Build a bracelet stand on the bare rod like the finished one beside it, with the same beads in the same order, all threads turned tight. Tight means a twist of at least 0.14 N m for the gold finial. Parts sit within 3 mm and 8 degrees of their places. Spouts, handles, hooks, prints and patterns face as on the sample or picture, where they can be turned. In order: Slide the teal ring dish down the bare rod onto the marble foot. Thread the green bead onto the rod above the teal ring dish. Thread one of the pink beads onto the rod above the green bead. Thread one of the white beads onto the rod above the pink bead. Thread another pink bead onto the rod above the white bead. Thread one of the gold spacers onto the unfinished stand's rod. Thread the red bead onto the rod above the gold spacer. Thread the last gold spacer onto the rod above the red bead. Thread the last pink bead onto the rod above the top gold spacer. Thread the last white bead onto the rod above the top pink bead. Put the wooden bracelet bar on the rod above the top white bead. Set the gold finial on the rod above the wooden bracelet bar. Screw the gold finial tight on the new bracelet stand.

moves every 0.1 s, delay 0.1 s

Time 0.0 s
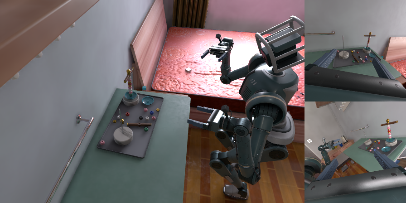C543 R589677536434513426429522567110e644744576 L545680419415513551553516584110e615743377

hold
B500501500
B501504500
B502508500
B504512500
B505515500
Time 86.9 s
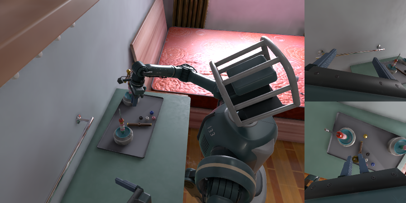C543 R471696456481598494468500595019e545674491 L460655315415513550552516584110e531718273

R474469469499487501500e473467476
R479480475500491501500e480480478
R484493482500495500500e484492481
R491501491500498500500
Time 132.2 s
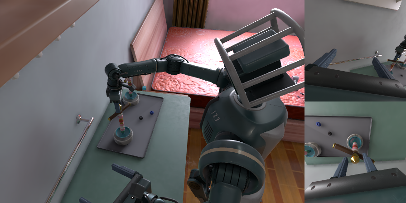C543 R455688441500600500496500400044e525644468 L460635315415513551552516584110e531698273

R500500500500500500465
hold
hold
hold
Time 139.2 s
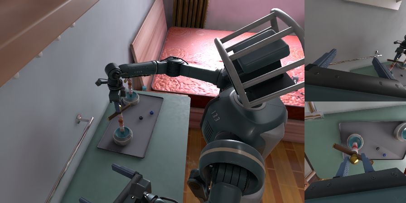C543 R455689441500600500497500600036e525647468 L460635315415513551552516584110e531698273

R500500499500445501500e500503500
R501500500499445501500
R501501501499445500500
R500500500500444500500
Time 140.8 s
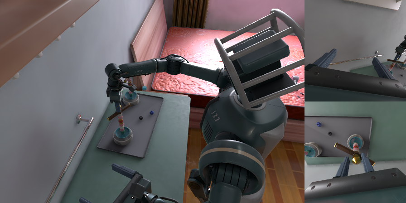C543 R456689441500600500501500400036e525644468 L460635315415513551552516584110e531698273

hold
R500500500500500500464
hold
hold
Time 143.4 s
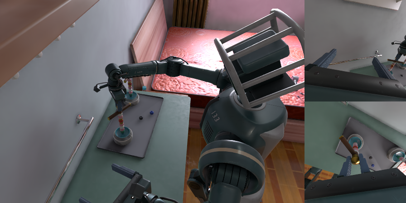C543 R455689441499600500467500594023e525647468 L460635315415513551552516584110e531698273

R501500500500556499500
R501500500500555499500
R501500501500553499500
R501500501500541499500
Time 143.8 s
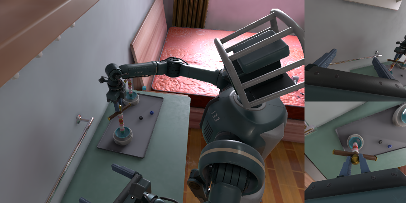C543 R455689441499600500545500590023e525648468 L460635315415513551552516584110e531698273

R501500500500527499500
R501500500500520499500
R501500500500518499500
R501500500500518500500
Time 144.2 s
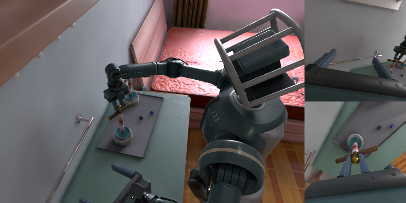C543 R456689441500600500580500560023e525649467 L460635315415513551552516584110e531698273

R501500500500520500500e500505499
R501500501500533499500
R500500501500546499500
R500500501500553499500
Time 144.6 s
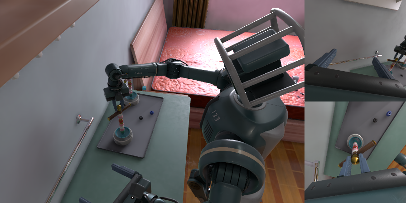C543 R456689441500600500596500530023e525650467 L460635315415513551552516584110e531698273

R501500501500555499500
R501500501500556499500
R500500501500552499500
R500500501500533499500
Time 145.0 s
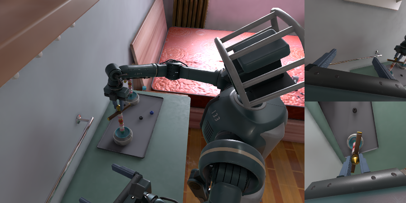C543 R456689441500600500589500454023e525652467 L460635315415513551552516584110e531698273

R500500501500513500500
hold
hold
R500500501500500499513
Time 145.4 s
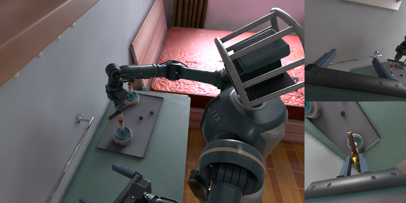C543 R456689441500600500572500430023e525652466 L460635315415513551552516584110e531698273

hold
hold
hold
R500499499500496500500
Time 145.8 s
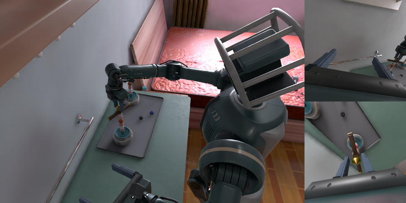C543 R456689441500600500571500430036e524652466 L460635315415513551552516584110e531698273

R500500499500478501500
R500500499500458501500
R500500500500447501500
R500500500500445500500
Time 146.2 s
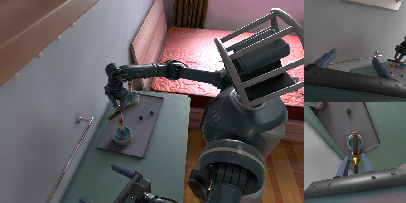C543 R456689441500600500589500454036e525652467 L460635315415513551552516584110e531698273

R500500500500444500500
R500500500500444500500
R500500500500445501500
R500500500499445501500
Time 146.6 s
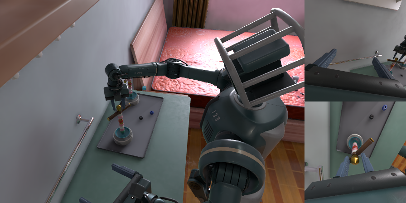C543 R456689441500600500595500531036e525649467 L460635315415513551552516584110e531698273

R500500500499444500500
R500500500500444500500
R500500499500445501500e500501500
R500500500500445501500
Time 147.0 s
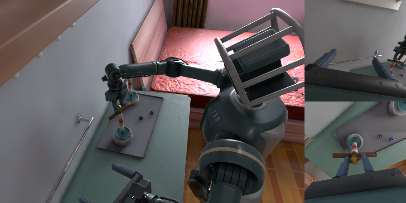C543 R456689441500600500544500590036e525648467 L460635315415513551552516584110e531698273

R500500500500445500500
R500500500500444500500
R500500499499444500500
R500500500499445501500
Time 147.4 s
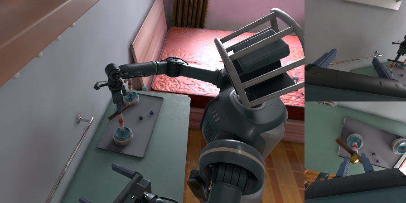C543 R456689441500600501467499594036e525648467 L460635315415513551552516584110e531698273

R500500500499445501500
R500500500500445500500
R500500500500444500500
R500500500499444501500
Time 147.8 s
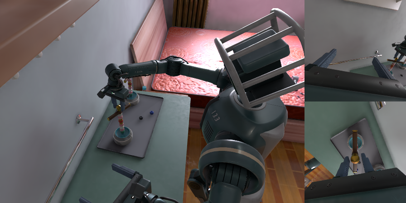C543 R456689441500600500410500543036e525646468 L460635315415513551552516584110e531698273

R500500500499445501500
R500500500500445500500
R500500500500444500500
R500500500500444500500
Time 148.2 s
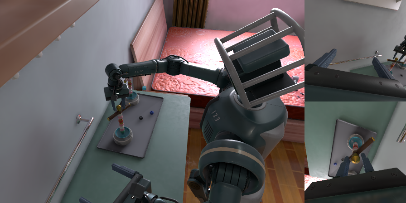C543 R456689441500600500406500465036e525645468 L460635315415513551552516584110e531698273

R500500501500445501500
R500500500499445501500
R500500500499445500500
R500500500500448500500
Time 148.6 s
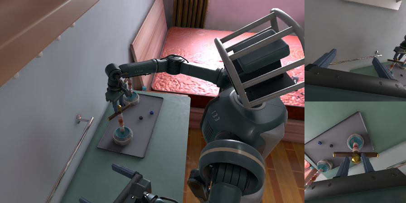C543 R456689441500600500459500409036e525644468 L460635315415513551552516584110e531698273

R500500500500467500500
R500500500500487500500
hold
R500500500500500500464
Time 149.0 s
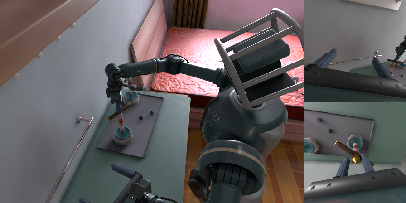C543 R456689441500600500507500400036e525644468 L460635315415513551552516584110e531698273

hold
hold
hold
hold
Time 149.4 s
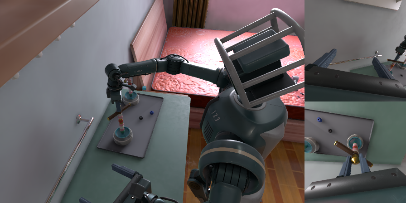C543 R456689441500600500508500400024e525644468 L460635315415513551552516584110e531698273

hold
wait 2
R500500501500522500500
R500500501501544500500
R500500501501555500500e499505499
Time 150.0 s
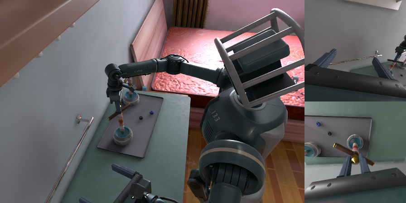C543 R456689441500600500488500401023e525644468 L460635315415513551552516584110e531698273

R500500502501556500500
R500500502501557499500
R500500502501557499500
R500500502501556499500
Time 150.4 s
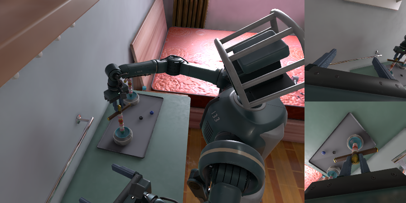C543 R456689440500600500421499439023e525646468 L460635315415513551552516584110e531698273

R501500502501556499500
R501500502501557499500
R501500502501557498500
R501500502500556498500
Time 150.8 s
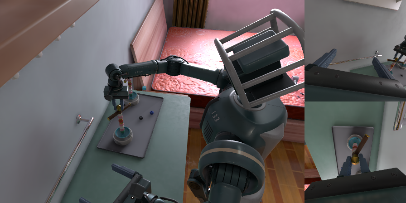C543 R455689440499600500401499514023e525646468 L460635315415513551552516584110e531698273

R501500502500556498500
R501501502500556498500
R501501501500556498500
R501501501500556498500
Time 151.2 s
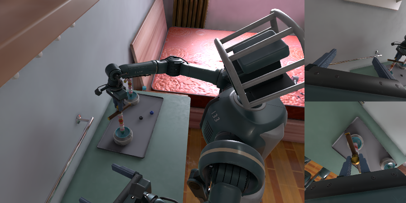C543 R455689441499600500441499580023e525647468 L460635315415513551552516584110e531698273

R501501501500556499500
R501501501500556499500
R501501501500555499500e499506498
R501500500500555499500
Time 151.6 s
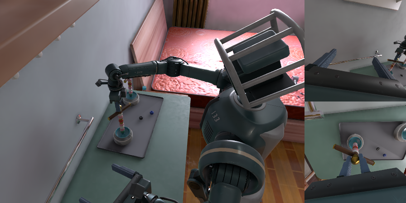C543 R455689441499600501517500599023e525647468 L460635315415513551552516584110e531698273

R501500500500555499500
R501500501500556499500
R501500501500556499500
R500500500500556499500
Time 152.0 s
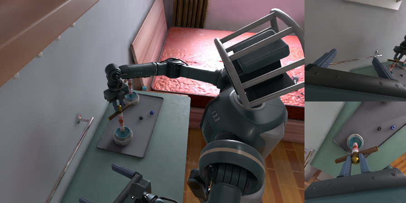C543 R456689441500600500582500557023e525649467 L460635315415513551552516584110e531698273

R500500500500555499500
R500500501500555500500
R500500501500555500500
R500500501500556499500
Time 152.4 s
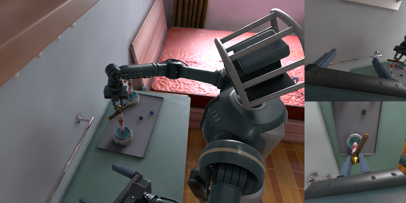C543 R456689441500600500598500482023e525651467 L460635315415513551552516584110e531698273

R500500501500552499500
R500500501500534499500
hold
hold
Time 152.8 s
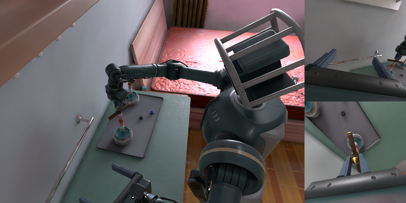C543 R456689441500600500571500430023e525652467 L460635315415513551552516584110e531698273

hold
R500500501500500500513
hold
hold
R500500499
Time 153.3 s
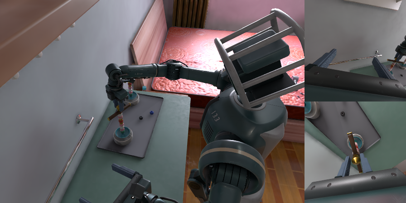C543 R456689441500600500571500430035e525652467 L460635315415513551552516584110e531698273

R500500499500488500500
R500500499500467500500
R500500500500451500500
R500500500500445500500
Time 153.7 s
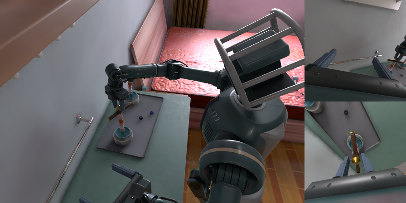C543 R456689441500600500584500446036e525651467 L460635315415513551552516584110e531698273

R500500500500444501500e499499500
R500500500500445501500
R500501500500445500500
R500500500500445500500
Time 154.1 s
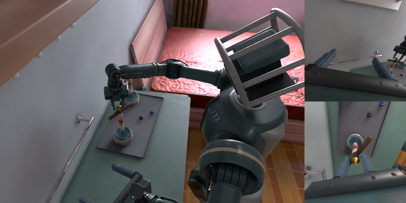C543 R456689441500600500598500521036e525650467 L460635315415513551552516584110e531698273

R500500499499444500500
R500500500499444501500
R500500500500445501500
R500500500500445501500
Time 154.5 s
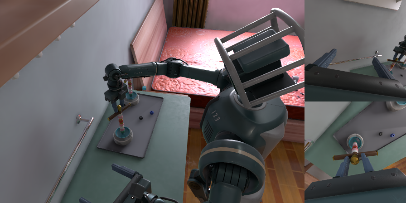C543 R456689441500600500553500585036e525649467 L460635315415513551552516584110e531698273

R500500499500444500500
R500500500500444500500
R500500500499445500500
R500500500499445501500
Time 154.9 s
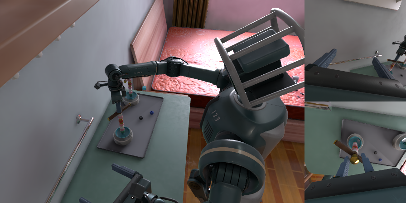C543 R456689441500600501477500597036e525647468 L460635315415513551552516584110e531698273

R500500500499445501500
R500500500500444501500
R500500500500444500500
R500500500500445500500
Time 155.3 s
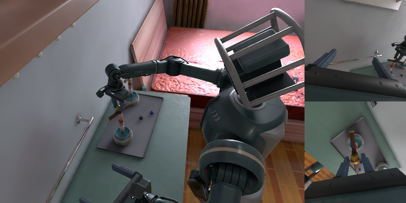C543 R456689441500600500414500552036e525646468 L460635315415513551552516584110e531698273

R500500500500445500500
R501500500499444501500e500503501
R500500500499444501500
R500500500500445500500
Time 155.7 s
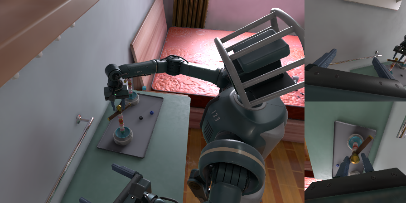C543 R456689441500600500403500475036e525646468 L460635315415513551552516584110e531698273

R500500500500445500500
R500500500500444500500
R500500500499444501500
R500500500499445501500
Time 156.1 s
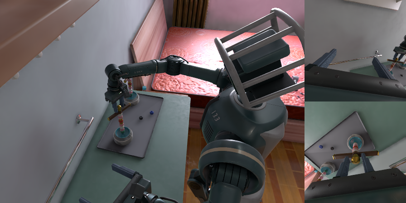C543 R456689441500600500450500413036e525645468 L460635315415513551552516584110e531698273

R500500500500457500500
R500500500500477500500
hold
hold
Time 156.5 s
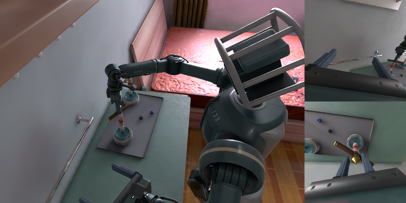C543 R456689441500600500507500400036e525645468 L460635315415513551552516584110e531698273

R500500500500501500464
hold
hold
hold
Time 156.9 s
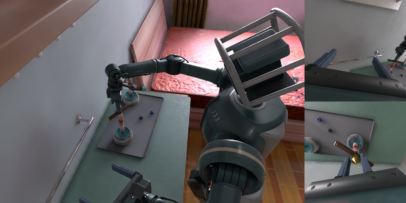C543 R456689441500600500507500400026e525645468 L460635315415513551552516584110e531698273

hold
hold
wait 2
R500500501501522500500
R500500501501544500500
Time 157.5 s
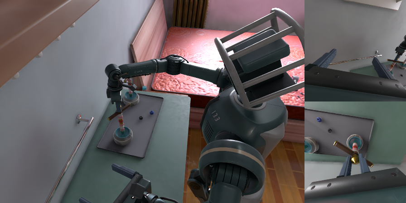C543 R456689441500600500505500400023e525645468 L460635315415513551552516584110e531698273

R500500502501555499500
R500500502501556499500
R500500502501556499500
R500500502501556499500
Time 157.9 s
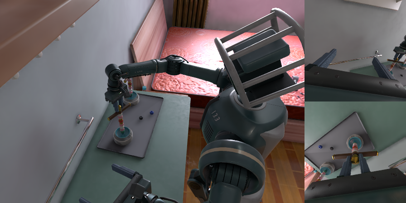C543 R456689441500600499434499425023e525645468 L460635315415513551552516584110e531698273

R500500502501556499500
R501500502501556499500
R501500502501556498500
R500500502501556498500
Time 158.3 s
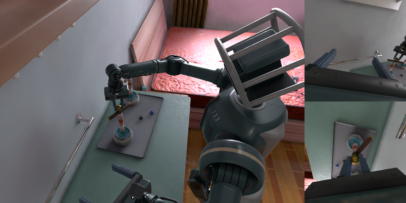C543 R456689441499600500400499494023e525646469 L460635315415513551552516584110e531698273

R501500501501556498500e498506496
R501500501500555498500
R501500500500555498500
R500500500500556499500
